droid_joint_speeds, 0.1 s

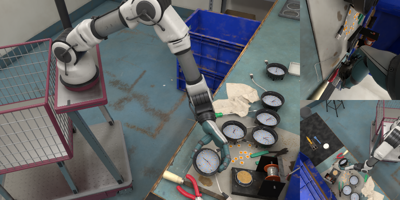R joints 32 54 -6 102 71 -55 -109, 671 -635 825, -66 -69 -31, 75 -64 -18, 83, tips 15 -3 124, 21 95 125, 4 95 125, -12 94 122. Camera 427 -1114 1650, 10 71 -70, 97 -22 -7

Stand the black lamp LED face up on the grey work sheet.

[-0.01, 0.10, -0.01, -0.03, -0.03, -0.01, 0.08, 0.28, 0.000, 0.000, 0.000, 0.000, 0.000, 0.000, 0.000, 0.000, 0.000, 0.000, 0.000, 0.000]
